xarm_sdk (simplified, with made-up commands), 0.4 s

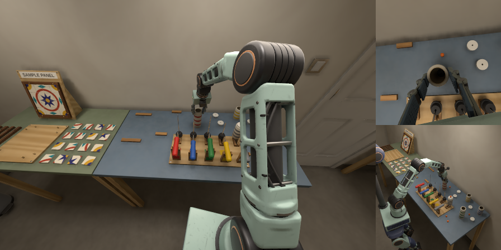R 643 217 146, 32 11 -94, 32 -95 0, 53. Base. Camera -1 152 675, 68 14 -72, 21 -98 0
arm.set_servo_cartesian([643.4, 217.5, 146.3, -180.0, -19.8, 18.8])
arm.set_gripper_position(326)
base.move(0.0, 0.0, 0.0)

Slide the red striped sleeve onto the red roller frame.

arm.set_servo_cartesian([636.2, 222.7, 223.9, -180.0, -20.0, 19.5])
arm.set_gripper_position(303)
base.move(-0.2, -0.2, 0.0)
